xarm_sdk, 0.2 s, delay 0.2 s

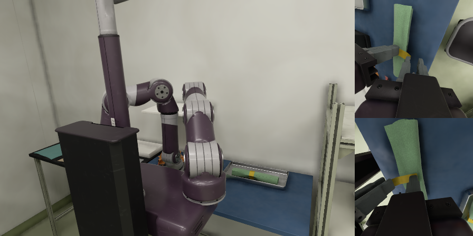R 400 27 867, -10 0 -99, 99 -1 -10, 0. L 327 35 876, 45 0 -89, -89 -1 -45, 21. Base. Camera -503 -461 1480, 82 51 -27, 51 -86 -6
right.set_servo_cartesian([400.3, 27.2, 867.5, -174.3, 0.0, 89.4])
right.set_gripper_position(0)
left.set_servo_cartesian([327.5, 35.3, 876.2, -153.0, -0.2, -89.2])
left.set_gripper_position(190)
base.move(0.0, 0.0, 0.0)

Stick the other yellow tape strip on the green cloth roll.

right.set_servo_cartesian([400.1, 26.7, 865.7, -174.1, 0.1, 89.4])
left.set_servo_cartesian([327.8, 38.1, 877.5, -153.0, -0.2, -89.2])
base.move(0.0, 0.1, 0.0)
